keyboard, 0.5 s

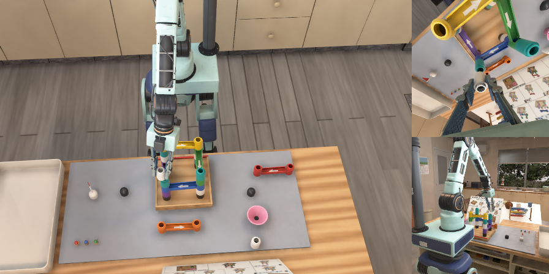R -136 1298 713, -9 94 -33, 97 1 -25, 31. Base. Camera 1541, 1 83 55, 100 -1 0

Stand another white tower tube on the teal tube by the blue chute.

> d5 f4 w4 x31
